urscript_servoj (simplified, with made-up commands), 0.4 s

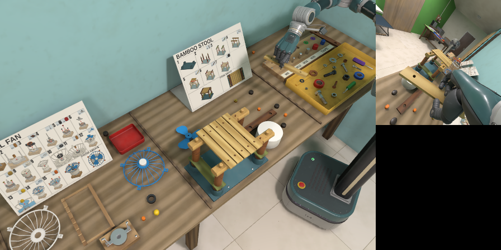R joints 93 30 -88 105 108 -44 -19, 462 126 270, 1 24 -97, 4 97 24, 14, tips 18 26 107, 17 67 108, 6 43 67, -9 40 59, -20 38 54. Torso joints 705. Base. Camera 275 1215 1181, 32 -52 -80, -85 -53 0
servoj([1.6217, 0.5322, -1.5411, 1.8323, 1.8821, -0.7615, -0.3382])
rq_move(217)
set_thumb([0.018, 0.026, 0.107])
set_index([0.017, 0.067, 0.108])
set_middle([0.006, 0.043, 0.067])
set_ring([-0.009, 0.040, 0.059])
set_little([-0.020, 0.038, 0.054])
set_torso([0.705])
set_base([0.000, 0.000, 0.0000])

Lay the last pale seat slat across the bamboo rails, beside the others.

servoj([1.6206, 0.5344, -1.5400, 1.8324, 1.8839, -0.7626, -0.3409])
rq_move(255)
set_thumb([0.018, 0.031, 0.104])
set_index([0.018, 0.060, 0.105])
set_ring([-0.010, 0.040, 0.059])
set_base([-0.015, 0.099, -0.0717])
